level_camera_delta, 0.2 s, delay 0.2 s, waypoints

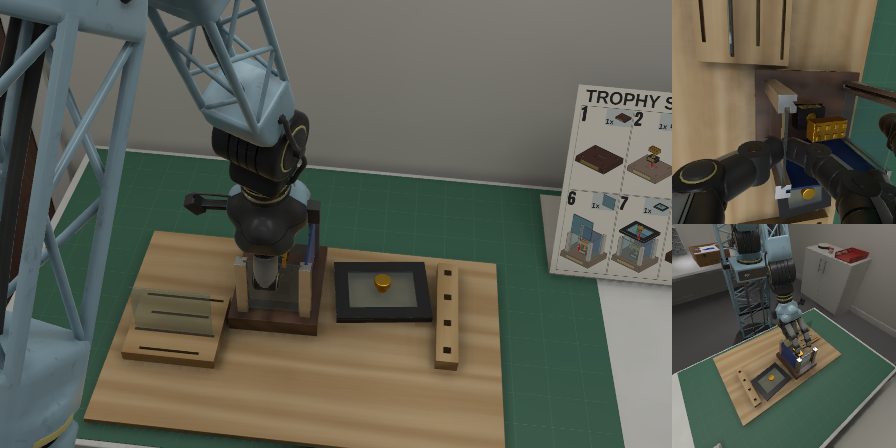R -60 821 767, 2 98 22, 10 -22 97, 0, tips 0 -11 174, 30 95 176, 0 8 177, -30 95 176. Camera 963, 2 70 72, 100 -3 0

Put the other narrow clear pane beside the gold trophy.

R500504500501500501500t500525486i500500500m500459473r500501500
